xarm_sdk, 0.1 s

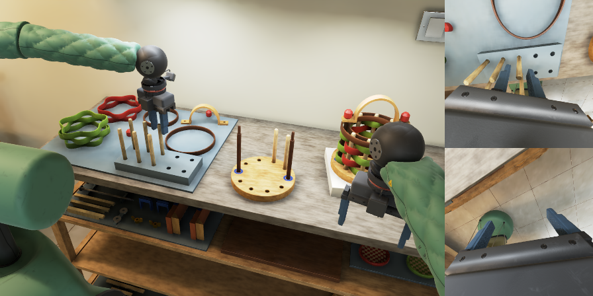R 525 -486 138, 0 0 -100, 0 -100 0, 110. L 618 160 136, 0 0 -100, -13 -99 0, 34. Camera -93 -517 718, 70 44 -57, 53 -85 -1
right.set_servo_cartesian([524.5, -485.6, 138.4, 180.0, 0.2, 0.0])
right.set_gripper_position(850)
left.set_servo_cartesian([617.9, 160.3, 135.8, -179.9, -0.1, -7.3])
left.set_gripper_position(262)

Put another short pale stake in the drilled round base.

right.set_servo_cartesian([524.4, -485.8, 138.1, 180.0, 0.2, 0.0])
left.set_servo_cartesian([618.1, 159.8, 128.5, -180.0, -0.2, -7.3])
